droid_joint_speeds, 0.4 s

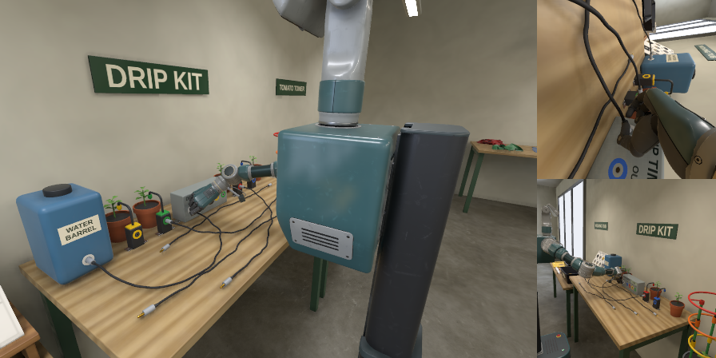R joints 55 50 -66 73 113 -39 -113, 668 -217 44, 67 4 -74, -7 100 0, 4, tips 18 33 104, 18 60 107, 7 44 66, -10 42 59, -22 41 54. Torso joints 743. Base. Camera -75 457 513, 48 -82 -31, -86 -51 2

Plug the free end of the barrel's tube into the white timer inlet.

[0.00, 0.00, -0.01, 0.01, -0.02, 0.01, 0.01, 0.90, 0.000, 0.002, 0.002, 0.000, 0.003, 0.000, 0.000, -0.001, 0.016, 0.000, 0.000, 0.006, 0.001, -0.005, 0.014, 0.000, 0.000, 0.000, 0.000]
